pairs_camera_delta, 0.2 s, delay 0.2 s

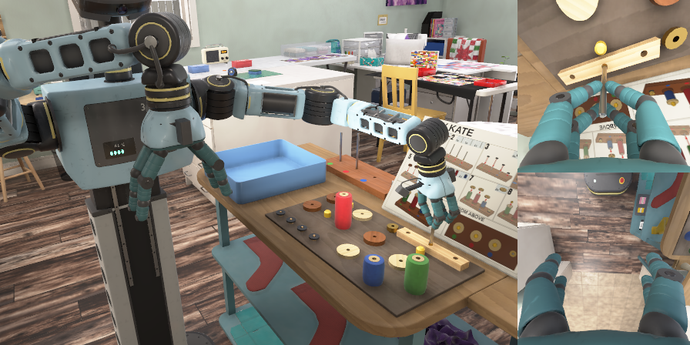R -116 33 614, 4 93 37, 85 -23 48, 112, tips 19 -66 131, 19 66 131, -19 66 131, -19 -66 131. L 435 113 990, 30 87 39, -16 -36 92, 2, tips 19 9 130, 19 -9 130, -19 -6 130, -19 4 130. Base. Camera 1408, -5 -93 -37

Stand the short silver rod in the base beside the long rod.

R: position x=+0 y=+0 z=+0 rotation rx=+0.0 ry=+0.0 rz=-0.1 | L: position x=-5 y=-75 z=+6 grip=-2 thumb thumb_x=+0 thumb_y=-13 thumb_z=-6 index index_x=+0 index_y=+20 index_z=-11 middle middle_x=+0 middle_y=+19 middle_z=-11 ring ring_x=+0 ring_y=-21 ring_z=-12 | base forward=+0 left=+0 turn_left=+0.0
